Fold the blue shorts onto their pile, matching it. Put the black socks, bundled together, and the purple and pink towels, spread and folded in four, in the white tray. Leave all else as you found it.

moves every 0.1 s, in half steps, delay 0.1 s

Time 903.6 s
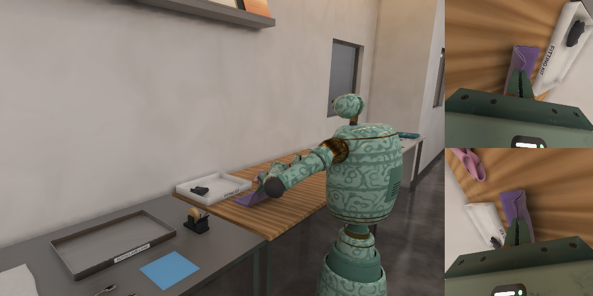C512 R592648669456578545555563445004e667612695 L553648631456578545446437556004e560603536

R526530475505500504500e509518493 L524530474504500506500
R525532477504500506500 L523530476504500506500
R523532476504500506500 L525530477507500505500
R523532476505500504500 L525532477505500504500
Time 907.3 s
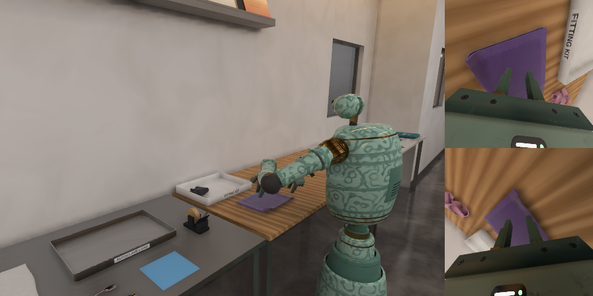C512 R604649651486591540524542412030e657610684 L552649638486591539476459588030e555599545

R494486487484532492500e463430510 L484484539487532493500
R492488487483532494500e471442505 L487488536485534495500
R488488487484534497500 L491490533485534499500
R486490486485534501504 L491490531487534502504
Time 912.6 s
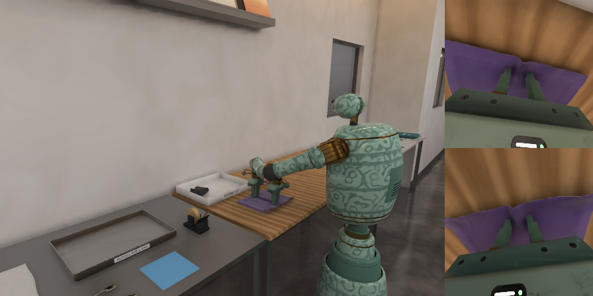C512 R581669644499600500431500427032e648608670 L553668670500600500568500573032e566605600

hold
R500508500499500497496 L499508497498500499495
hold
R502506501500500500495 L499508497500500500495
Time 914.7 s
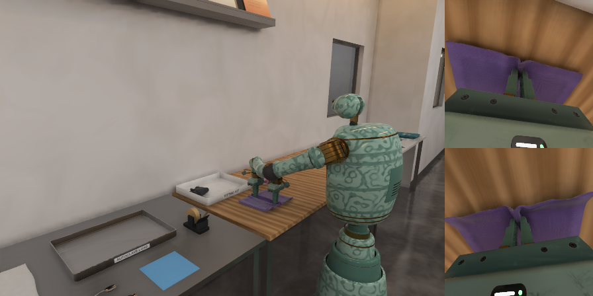C512 R581667644500600500431500427009e648607671 L553667670500600500569500573007e565604600

R503450499 L500452500
R503444499 L500446500
R503446499498500499500 L498446499
R501446498 L498446499500502500500
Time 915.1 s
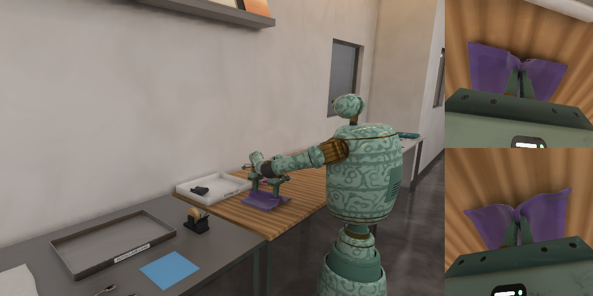C512 R581656644500600500431500427009e647603674 L553656670500600500569500573007e562599599

R501444498 L500444500
R503444499 L500442500
R503444499 L498440499
R503446499 L498442499
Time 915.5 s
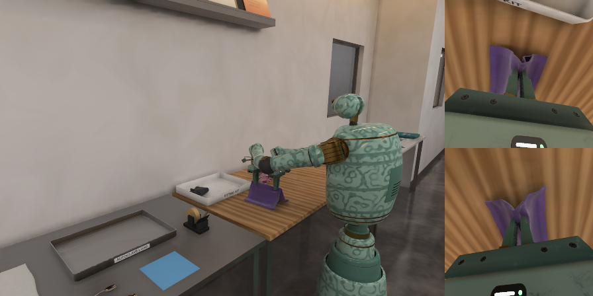C512 R581643644500600500431500427009e645596677 L553643670500600500569500572007e559593598

R503448499 L500446500
R502450501501496498500 L500450500500494500500
R504454506503490497500 L499452502503488499500
R507458515503484497500 L495454502503482497500
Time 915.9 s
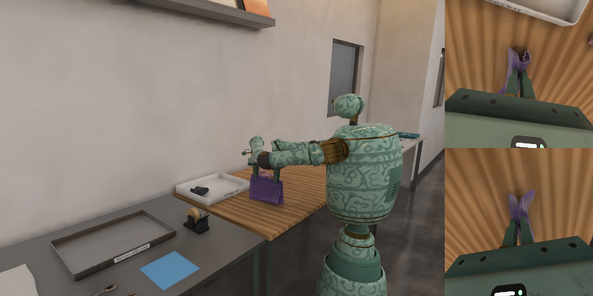C512 R581632645501600501434501425009e643589679 L553633671501600501566499575007e558587599

R514460526504478495500 L492456504505478498500
R517464536506474496500 L494462506505476498500
R518470540506474496500 L495468507506474496500
R516480538506474494500e509492518 L494480506506474496500
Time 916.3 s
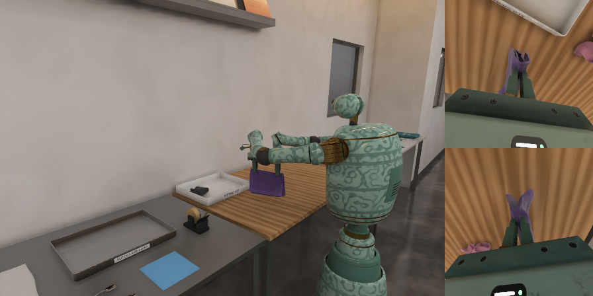C512 R585624652503600505449505414008e645583684 L552624672503600505551494586007e556582598

R513488534508474496500e507498515 L496488505508474496500
R511494534508474496500e510490520 L497492503507474498500
R511496534508476496500e510484520 L499494504507476498500
R511494534508476496500 L499494504507476498500
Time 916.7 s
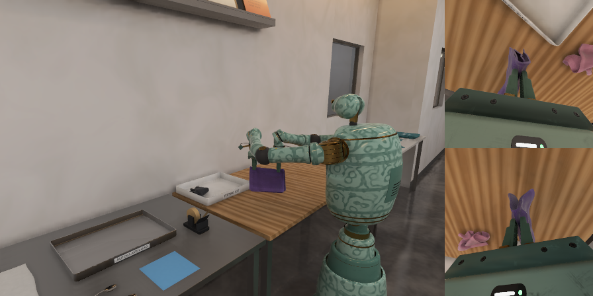C512 R587623660504599511466512407008e647581688 L551623673504599511534488593007e555582596

R511494536508474496500 L499496502507474498500
R509496535507474498500 L500496500507474498500
R507496534507474498500e512496519 L502494501507474498500
R507494534507474498500e514488522 L503494503507474498500
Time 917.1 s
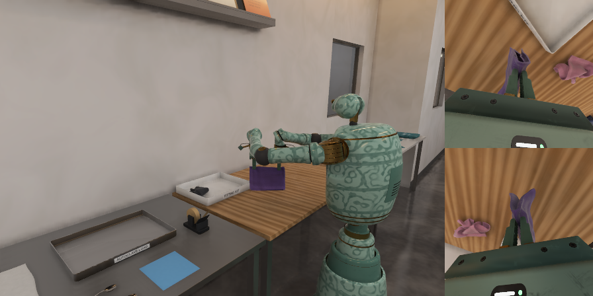C512 R589622668503599517485517403008e650581693 L551622673503599517515483597007e554582593

R506492536507474498500 L503494503506476500500
R507494534506476500500 L504494501506476500500
R505494534508476501500 L504494501508476501500
R504494535509474499500e515496518 L506494502508474501500
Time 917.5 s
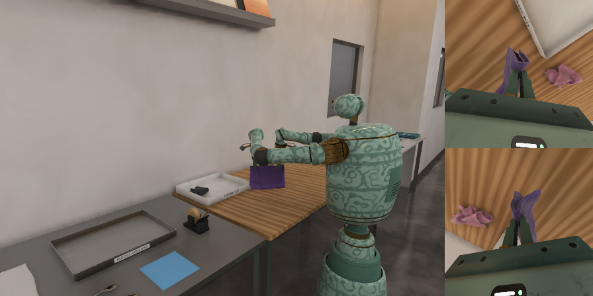C512 R590620676499597522503522403008e653581697 L551621674499597522497478597006e553582591

R504494535509474499500e515496518 L508494501506474500500
R503494535506474500500e517508517 L508492503506476500500
R501494534506474500500 L508494503508476501500
R501494534508474503500 L508494501508474503500
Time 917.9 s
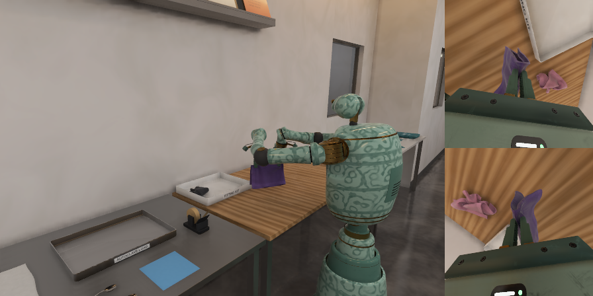C512 R590619684494596527522527406008e656582701 L553619675494596527478472594006e552581589

R501494534508474503500 L510494501506474502500
R501494534508476503500 L511494504506474502500
R499494534508476503500 L511494504508474503500
R497494533508474503500 L512494502508476503500
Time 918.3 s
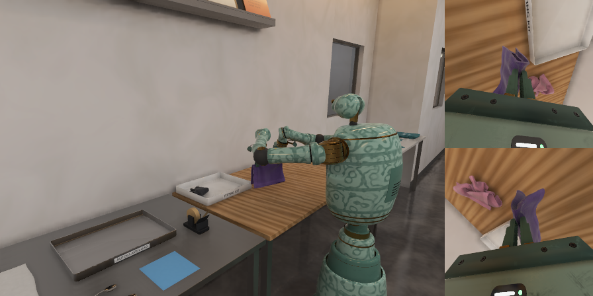C512 R590618692487594530539533414008e661587703 L555618676486594530461467586006e552580589

R497494533508474503500 L512494502506476502500
R497494533508474503500 L513494505505474504500
R497494533507474505500e516530503 L513494505505474504500
R495494532507476505500e516530502 L515492505507476505500
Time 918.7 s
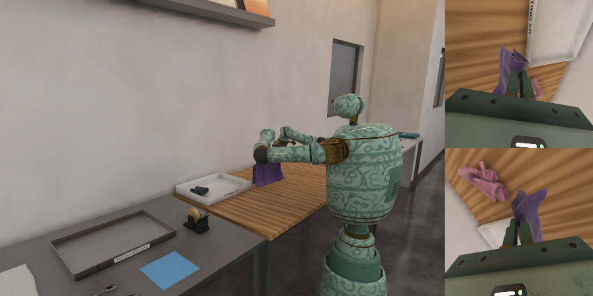C512 R589617699478593531554538425008e664592705 L558617677478593531446462575006e552579591

R494494530507476505500e514524503 L515494505505476504500
R496494522505480504500 L511494504503480503500
R499496515504486501500 L510496501503488503500
R499498508 L504498499502494501500
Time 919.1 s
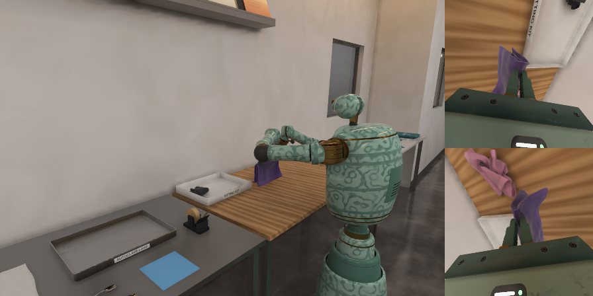C512 R588616705471591530563542435008e667596706 L560616678471591530437458565006e553577593

hold
hold
R501498498
hold
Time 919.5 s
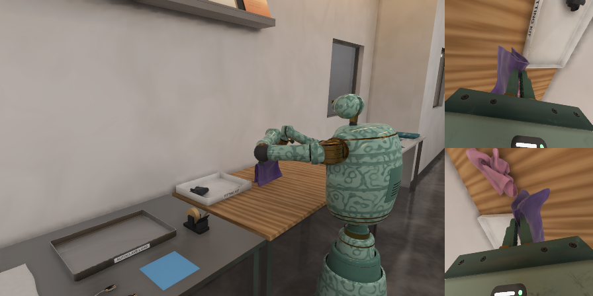C512 R588616705471591531563542435008e667596705 L560616678471591530436458565006e553577593

hold
hold
hold
hold
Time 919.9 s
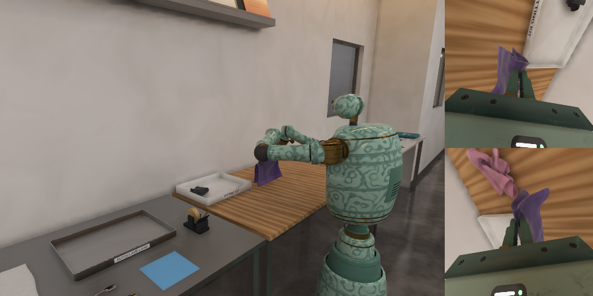C512 R588616705471591531563542435008e667596705 L560616678471591530436458565006e553577593

hold
hold
hold
hold
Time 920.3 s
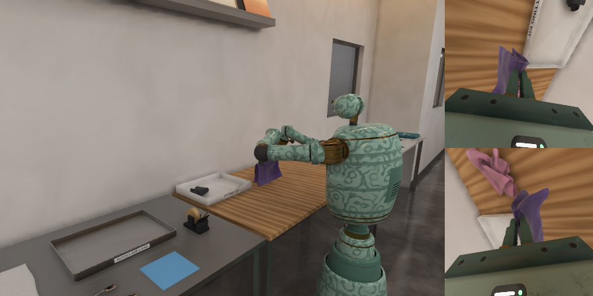C512 R588616705471591531563542435008e667596705 L560616678471591530436458565006e553577593

hold
hold
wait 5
B501502500
B504505501
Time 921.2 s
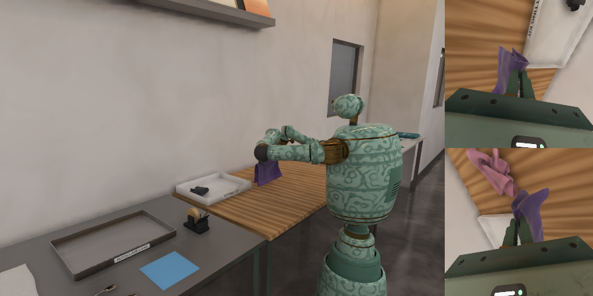C512 R588616705471591531563542435008e667596705 L560616678471591530437458565006e553577593

B508510502
R498500499500498500500 L498500499 B512515502
B515520502
B517523503
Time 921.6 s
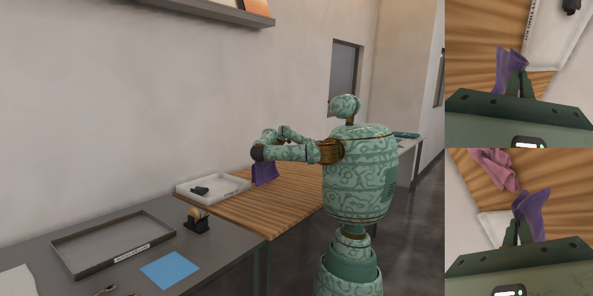C512 R579616703470591530564542436008e658596705 L552616676471591530436458565006e545577592

B519525504
B520527504
B521529504
B521529504
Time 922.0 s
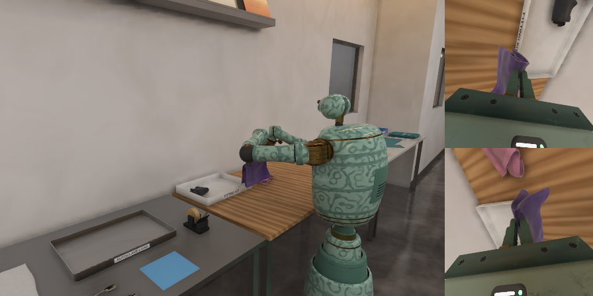C512 R563616700470591530565542436008e642596702 L536616673470591529435458564006e530577588

B521527504
B520526504
B518523504
B515521503
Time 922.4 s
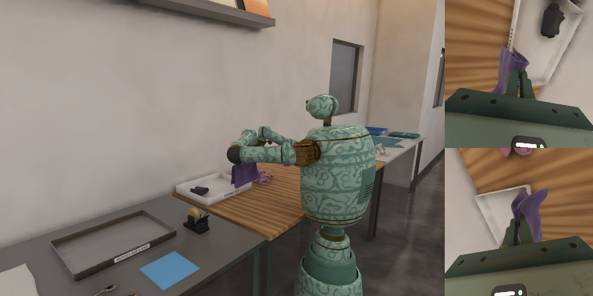C512 R547616697470591529566542437008e627596700 L520616669470591529435458563006e516577585

B512517502
B509512502
B506507501
hold
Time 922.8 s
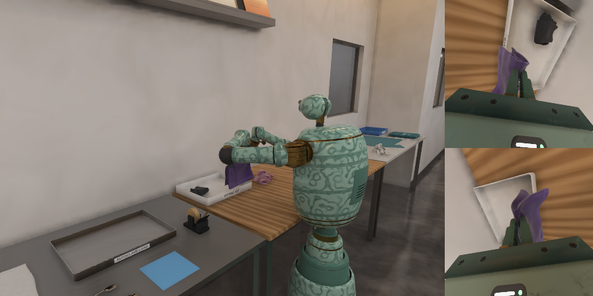C512 R539616695470591529566542438008e619596699 L513616667470591529434458563006e509577583

hold
hold
hold
hold
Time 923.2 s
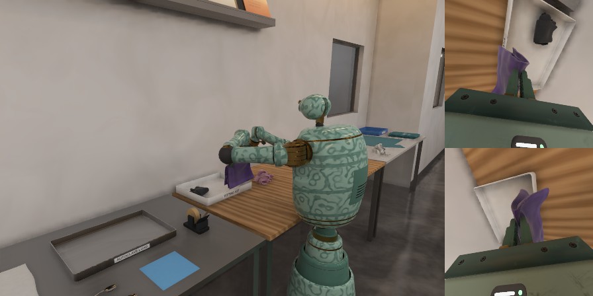C512 R540616695470591529566542438008e619596699 L513616667470591529434458563006e509577583

hold
hold
hold
hold
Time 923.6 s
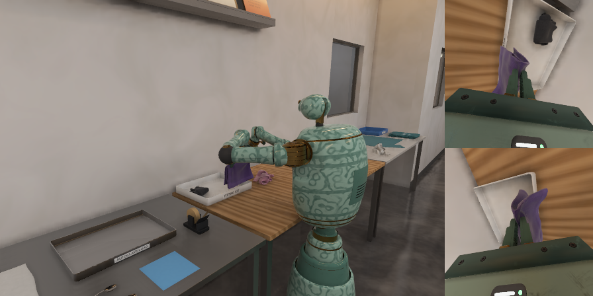C512 R540616695470591529566542438008e619596699 L513616667470591529434458563006e509577583

hold
hold
hold
hold
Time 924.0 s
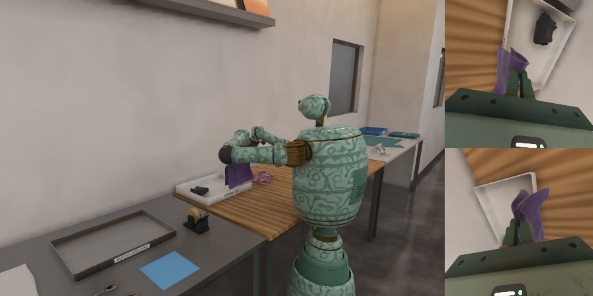C512 R540616695470591529566542438008e619596699 L513616667470591529434458563006e509577583

hold
hold
hold
hold
